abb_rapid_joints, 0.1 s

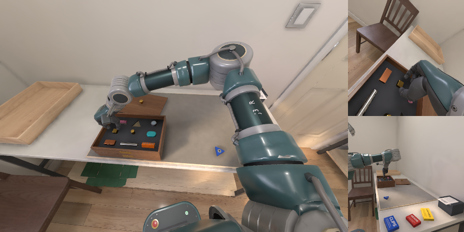R joints 103 16 -106 98 93 -40 12, 486 167 94, 1 0 -100, 32 95 0, 16, tips 15 25 124, 15 69 126, 6 43 74, -10 40 66, -21 39 60. Torso joints 577. Base. Head -14 49. Camera 130 -21 515, 63 -16 -76, -25 -97 0
MoveAbsJ [102.7,15.6,-106.1,98.0,92.6,-39.6,12.1], vmax, fine, tool0;
g_MoveTo 15.9;
Set_thumb [14.9,25.1,124.2];
Set_index [14.8,68.9,125.7];
Set_middle [6.2,43.0,73.9];
Set_ring [-9.8,39.9,65.9];
Set_little [-20.9,38.9,59.7];
Set_torso [576.5];
Set_base [0.0,0.0,0.0];
Set_head [-14.4,48.9];

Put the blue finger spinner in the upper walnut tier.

MoveAbsJ [105.6,18.2,-105.0,100.7,95.4,-41.3,11.5], vmax, fine, tool0;
g_MoveTo 15.5;
Set_thumb [15.1,24.8,124.2];
Set_index [14.5,67.6,125.6];
Set_middle [6.1,43.5,73.8];
Set_ring [-9.8,39.9,66.2];
Set_little [-20.7,38.7,59.6];
Set_base [0.1,0.0,0.0];
Set_head [-14.3,48.9];
